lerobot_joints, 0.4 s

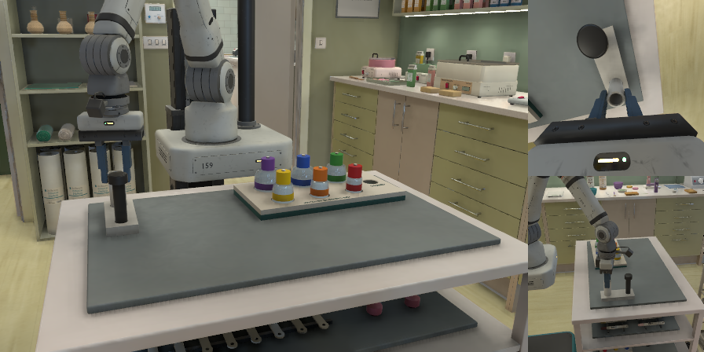R joints 39 24 119 0 38 -25, 411 -281 89, -1 0 -100, -23 -97 0, 30. Torso joints 520. Base. Camera 1320 -330 351, -89 35 -29, 36 93 1
{"j1.pos": 38.6, "j2.pos": 23.6, "j3.pos": 118.5, "j4.pos": -0.4, "j5.pos": 38.4, "j6.pos": -25.0, "grip.pos": 27, "t1.pos": 519.8, "forward.pos": 0.0, "left.pos": 0.0, "turn_left.pos": 0.0}

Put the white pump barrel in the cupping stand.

{"j1.pos": 38.2, "j2.pos": 19.7, "j3.pos": 117.5, "j4.pos": -0.2, "j5.pos": 43.3, "j6.pos": -24.8, "grip.pos": 24, "t1.pos": 519.9, "forward.pos": 0.0, "left.pos": 0.0, "turn_left.pos": 0.0}
